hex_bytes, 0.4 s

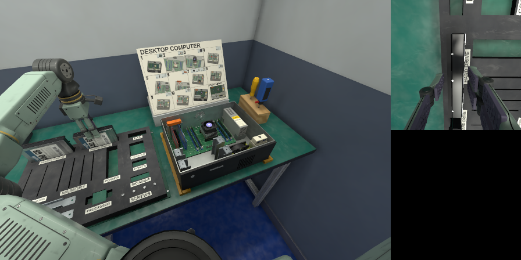R -416 435 450, 0 100 0, 37 0 -93, 40. Base. Camera 513, 0 69 72, 100 0 0

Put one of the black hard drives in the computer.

800800800800800800EA1800800800
